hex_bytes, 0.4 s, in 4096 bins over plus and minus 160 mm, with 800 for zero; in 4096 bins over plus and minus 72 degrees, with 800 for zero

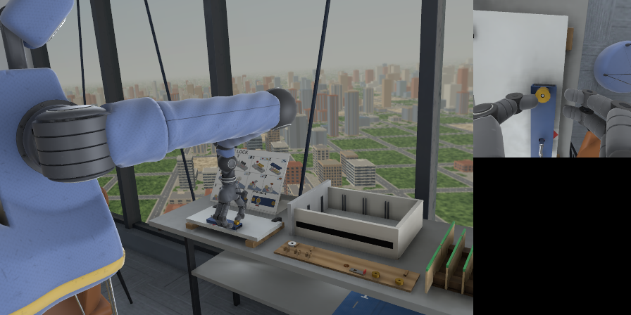R -65 623 1443, 0 100 0, -64 0 -77, 40, tips 0 -34 160, 15 29 160, -15 29 160. Base. Camera 684, -2 23 97, 100 8 0

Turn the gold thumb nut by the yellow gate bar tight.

93F82F801800800800C518008207F2800800800800800800800800800
